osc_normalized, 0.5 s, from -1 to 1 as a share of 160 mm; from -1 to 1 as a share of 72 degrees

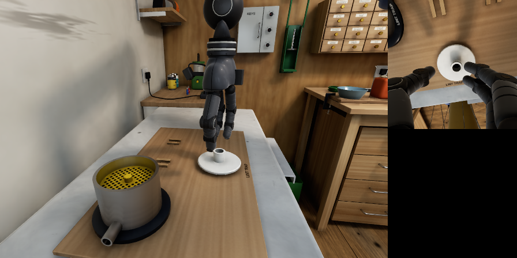R 551 -396 98, 2 1 -100, -64 -76 -2, 56, tips 0 -46 177, 15 32 178, -15 33 178. Camera 723 3 287, -25 -89 -37, -96 28 -1

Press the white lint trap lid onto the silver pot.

[-0.042, -0.024, -0.058, -0.002, 0.004, 0.000, 0.51, 0.000, 0.048, -0.001, 0.000, -0.020, -0.002, 0.000, -0.017, -0.001]
